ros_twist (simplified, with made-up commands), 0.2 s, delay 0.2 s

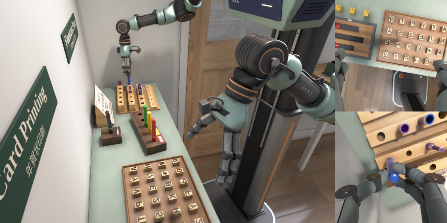R 396 -570 128, 2 10 -99, 44 89 10, 3, tips 0 -10 144, 12 9 146, -12 9 146. L 402 264 269, 37 0 -93, 0 -100 0, 126, tips 0 75 145, 12 -74 147, -12 -74 147. Base. Camera 617 559 625, -31 -77 -56, -93 38 0

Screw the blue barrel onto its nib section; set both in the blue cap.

right_twist: {linear: {x: 0.008, y: 0.002, z: 0.001}, angular: {x: 0.01, y: -0.02, z: 2.10}}
right_gripper: {position: 0.000}
right_thumb: {thumb_x: 0.000, thumb_y: 0.000, thumb_z: 0.000}
right_index: {index_x: 0.000, index_y: 0.000, index_z: 0.000}
right_middle: {middle_x: 0.000, middle_y: 0.000, middle_z: 0.000}
left_twist: {linear: {x: 0.000, y: 0.000, z: 0.000}, angular: {x: 0.00, y: 0.00, z: 0.00}}
left_gripper: {position: 0.126}
left_thumb: {thumb_x: 0.000, thumb_y: 0.000, thumb_z: 0.000}
left_index: {index_x: 0.000, index_y: 0.000, index_z: 0.000}
left_middle: {middle_x: 0.000, middle_y: 0.000, middle_z: 0.000}
cmd_vel: {linear: {x: 0.000, y: 0.000}, angular: {z: 0.00}}
